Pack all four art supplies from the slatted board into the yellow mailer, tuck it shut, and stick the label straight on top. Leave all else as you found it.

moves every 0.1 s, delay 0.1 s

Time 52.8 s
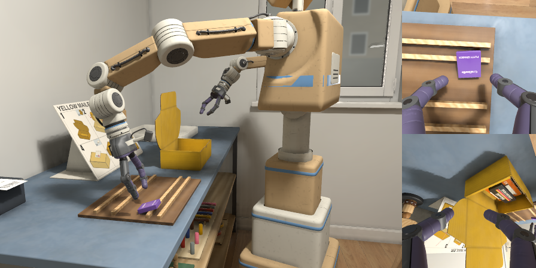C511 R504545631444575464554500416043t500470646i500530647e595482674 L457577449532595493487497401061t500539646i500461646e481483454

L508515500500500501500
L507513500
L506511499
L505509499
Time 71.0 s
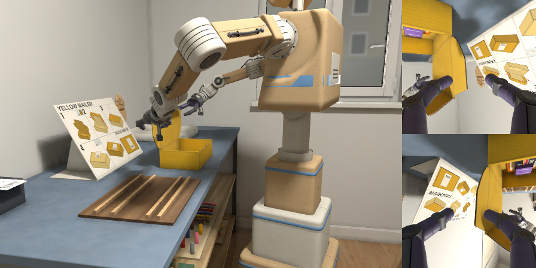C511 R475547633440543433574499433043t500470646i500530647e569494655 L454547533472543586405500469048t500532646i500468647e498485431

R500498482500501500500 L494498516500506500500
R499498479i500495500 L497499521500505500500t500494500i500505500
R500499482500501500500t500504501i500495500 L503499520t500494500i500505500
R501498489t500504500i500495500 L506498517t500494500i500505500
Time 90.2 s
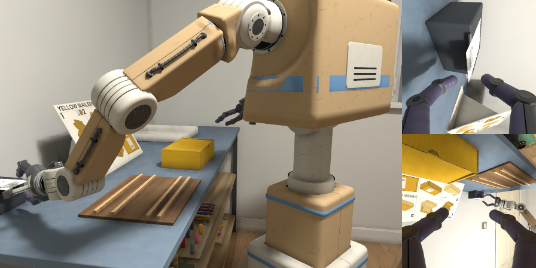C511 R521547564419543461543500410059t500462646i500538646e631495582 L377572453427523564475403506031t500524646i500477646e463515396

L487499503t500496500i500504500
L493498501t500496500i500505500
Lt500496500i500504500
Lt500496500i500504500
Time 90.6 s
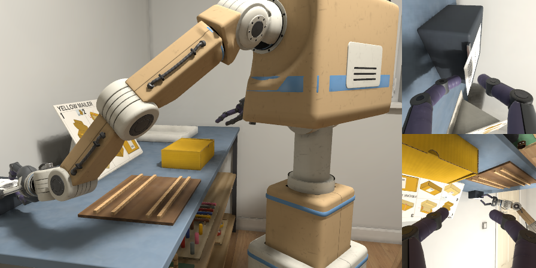C511 R521547564419543461543500410059t500462646i500538646e631495582 L372573454427523564474404506022t500520646i500481646e463517400

Lt500496500i500505500
Lt500496500
L501498500t500496500i500505500
Lt500496500i500505500
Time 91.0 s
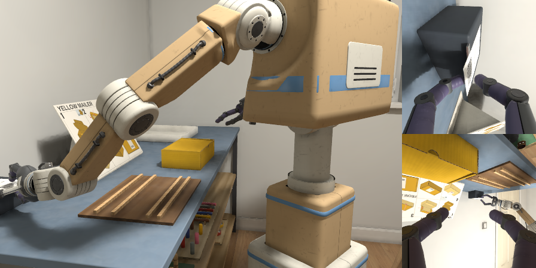C511 R521547564419543461543500410059t500462646i500538646e631495582 L372573454427523564474404506011t500515646i500487646e463517400

Lt500496500i500505500
Lt500496500i500505500
Lt500496500i500505500
Lt500496500i500504500
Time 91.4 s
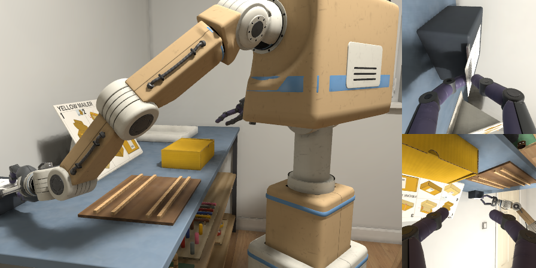C511 R521547564419543461543500410059t500462646i500538646e631495582 L371573454427523564474404506001t500510646i500492647e463517400

Lt500496500i500503500
Lt500498499i500504498
Lt500495497i500509495
Lt500492495i500515492
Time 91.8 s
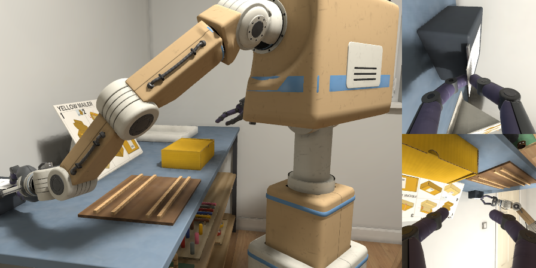C511 R521547564419543461543500410059t500462646i500538646e631495582 L372573454427523564474404506000t500508646i500493647e463517400

Lt500491496
L502497500
hold
Li500513494
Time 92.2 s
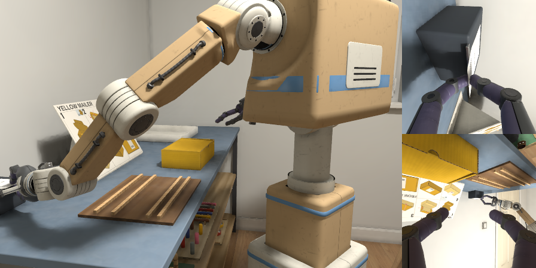C511 R521547564419543461543500410059t500462646i500538646e631495582 L371573454427523564474404506000t500507645i500495646e462517400

hold
Rt500512500i500488500 L503495499
L506491499
Rt500513500i500488500 L508488498t500491496
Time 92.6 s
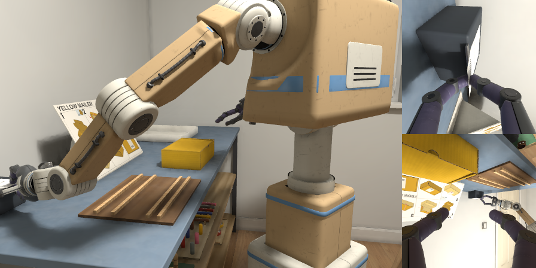C511 R520547564419543461543500410049t500467647i500533647e631495582 L371572454427523564474403506000t500507646i500495646e462515398

Rt500513500i500488500 L510486498
Rt500512500i500488500 L509484498
Rt500506500i500489500 L508483498
R501498501499502498500t500504500i500495500 L509477498
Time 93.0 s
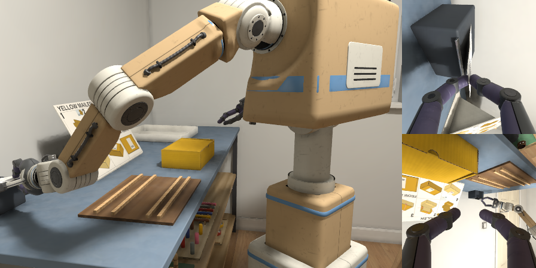C511 R521547563419543461543500410019t500483647i500519647e631495582 L375567453426523563474404506000t500507646i500495646e461509391

R502498502496505495500t500503499i500498499 L512469498
R503497503493508492500t500507497i500492497 L519467503500502500500
R503497504490511490500t500501500i500498500 L531473513500504500500
R503497506488514488500 L543482524500505500500
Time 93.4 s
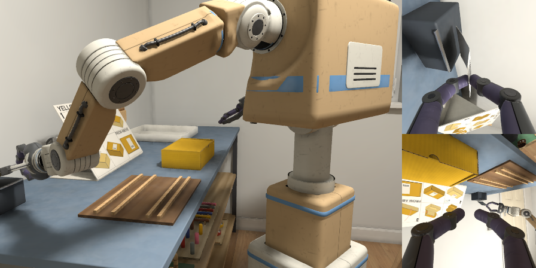C511 R521547565419547464535490407007t500488645i500513645e631494583 L381556454427524564474404506000t500507646i500495646e460496383

R503497507488515487500t500497501 L551489533500506499500
R503497507488514486500 L555494537500507499500
R502496506488514486500 L556496537500508499500
R502496505488514486500 L556496537500508499500
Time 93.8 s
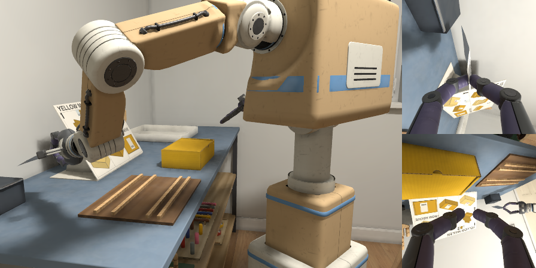C511 R522546568422556471512468406011t500486646i500513646e630491584 L402552468433525570473404509000t500507646i500495646e460495382

R502496506488514487500 L556495537500508499500
R502496506488514487500 L557496538499508498500e500517511
R503497507488514486500 L557496538499507498500e500521514
R503497506488514486500 L556495538500507499500
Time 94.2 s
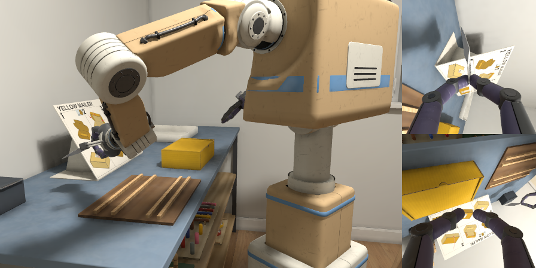C511 R522546570428564476489454412011t500486646i500513646e628489584 L422551481440527575472405513000t500507646i500495646e460499384

R502496506487514486500 L557496537500507499500
R502496506488514486500 L556496536500508499500
R502497506488514486500 L557496537500508499500
R502497506488514486500 L556496537499507499500
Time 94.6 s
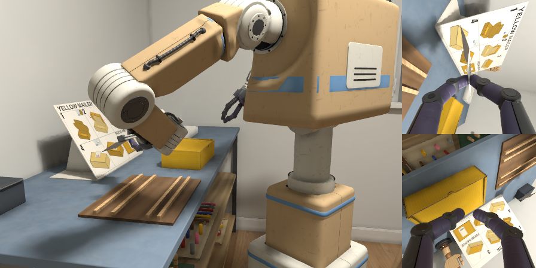C511 R523545573437574477462444426011t500486646i500513646e622485585 L445550497448529580472405516000t500507646i500495646e463512392

R501496506488514487500 L555495536499507498500e518536535
R501496506489513487500 L556495537499507498500e521535539
R502497506490512488500 L556496537500507499500e527534541
R502498504492510490500 L557496537500507499500
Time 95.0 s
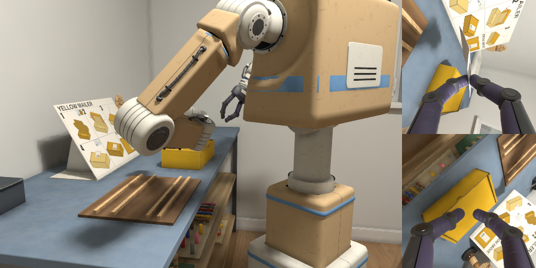C511 R523544576447581475438443446011t500486646i500513646e615482585 L468549513457531585472406520000t500507646i500495646e471528405

R502498502494507493500 L557496536499507499500
R501498500 L556496535499507498500
R501498500499501499500 L556496536499507498500e532515544
L551496533499507499500e522505544
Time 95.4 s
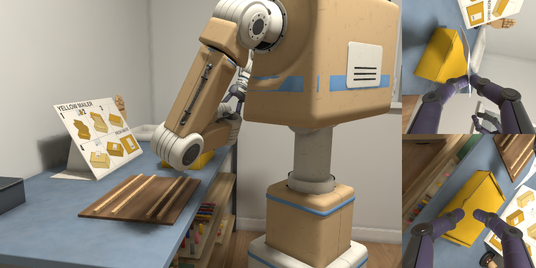C511 R524544577453584473428445458011t500486646i500513646e610480584 L491548529466533588472407524000t500507646i500495646e486540423

L544495529500506499500e516500541
R500499498 L533496521500504499500e513499529
L523497514500503499500
L515498507499502499500
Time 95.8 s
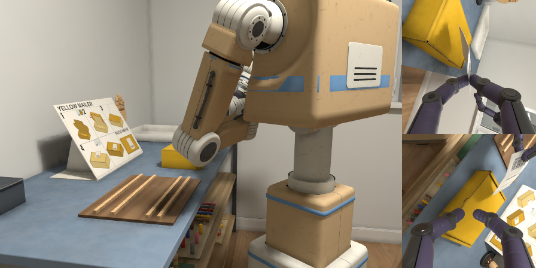C511 R524544578453584473427445458011t500486646i500513646e610480584 L511547542474534590473408527000t500507646i500495646e496542440

L510498504
L506498502500501500500
hold
hold
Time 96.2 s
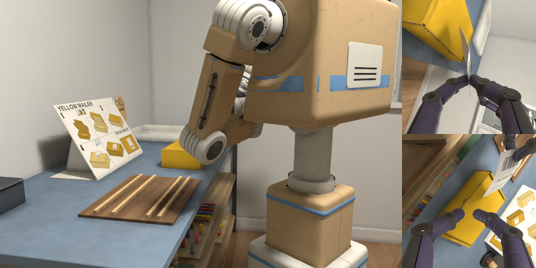C511 R524544577453584473427445458011t500486646i500513646e610480584 L514547545475535591473408528000t500507646i500495646e498542442

hold
hold
hold
R499498497 L499499497
hold
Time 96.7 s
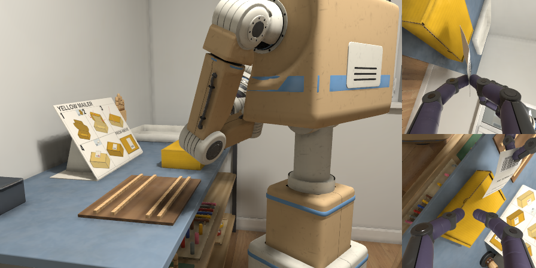C511 R524544577453584473427445458011t500486646i500513646e610480584 L514547545476534591473408528000t500507646i500495646e498542442

hold
hold
hold
B502496504
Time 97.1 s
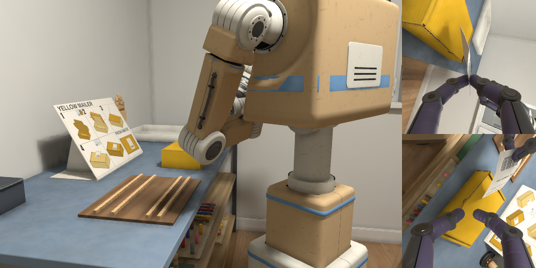C511 R524544577453584473427445458011t500486646i500513646e610480584 L514547544476535591473408528000t500507646i500495646e498542442

B506488513
B511478524
B515468534
B520459542
